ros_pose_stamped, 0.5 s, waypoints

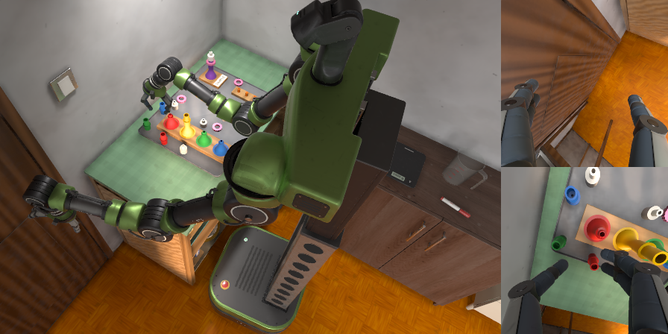R 660 -230 155, -1 0 -100, -94 -33 1, 48, tips 0 -33 146, 12 32 147, -12 32 147. L 707 354 145, 47 10 -88, -86 -18 -48, 126, tips 0 75 145, 12 -74 147, -12 -74 147. Base. Camera 4 596 1325, 14 -53 -84, -92 -39 9
right_pose: {position: {x: 0.6596, y: -0.2300, z: 0.1554}, orientation: {x: 0.816, y: -0.578, z: -0.003, w: 0.002}}
right_gripper: {position: 0.0476}
right_thumb: {thumb_x: 0.0000, thumb_y: -0.0329, thumb_z: 0.1458}
right_index: {index_x: 0.0115, index_y: 0.0317, index_z: 0.1468}
right_middle: {middle_x: -0.0115, middle_y: 0.0319, middle_z: 0.1471}
left_pose: {position: {x: 0.7071, y: 0.3543, z: 0.1448}, orientation: {x: -0.753, y: 0.610, z: -0.155, w: 0.193}}
left_gripper: {position: 0.1261}
left_thumb: {thumb_x: 0.0000, thumb_y: 0.0752, thumb_z: 0.1454}
left_index: {index_x: 0.0115, index_y: -0.0741, index_z: 0.1465}
left_middle: {middle_x: -0.0115, middle_y: -0.0741, middle_z: 0.1465}
base: {forward: 0.0000, left: 0.0000, turn_left: 0.000}

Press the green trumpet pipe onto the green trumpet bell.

right_pose: {position: {x: 0.7269, y: -0.2108, z: 0.0891}, orientation: {x: 0.817, y: -0.576, z: 0.002, w: 0.000}}
right_gripper: {position: 0.0474}
right_thumb: {thumb_x: 0.0000, thumb_y: -0.0322, thumb_z: 0.1457}
right_index: {index_x: 0.0115, index_y: 0.0318, index_z: 0.1467}
right_middle: {middle_x: -0.0115, middle_y: 0.0312, middle_z: 0.1470}
left_pose: {position: {x: 0.7067, y: 0.3543, z: 0.1449}, orientation: {x: -0.752, y: 0.610, z: -0.156, w: 0.194}}
base: {forward: 0.0001, left: -0.0001, turn_left: 0.000}
